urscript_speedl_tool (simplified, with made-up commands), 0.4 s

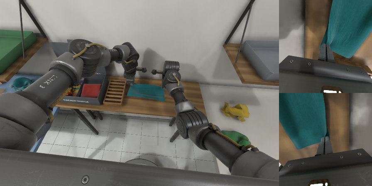R 163 655 518, -2 99 15, 10 -15 98, 2. L -51 651 549, 2 99 14, -10 14 -98, 2. Base. Head 6 54. Camera 680, 0 81 58, 100 0 0

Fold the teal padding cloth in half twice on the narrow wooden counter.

right: speedl(in_tool([-0.001, 0.003, 0.003, 0.02, 0.00, 0.00]), a=5)
right: rq_move(255)
left: speedl(in_tool([-0.001, 0.000, 0.002, 0.00, 0.00, 0.00]), a=5)
left: rq_move(243)
set_base([0.000, 0.000, 0.000])
set_head([0.00, 0.00])
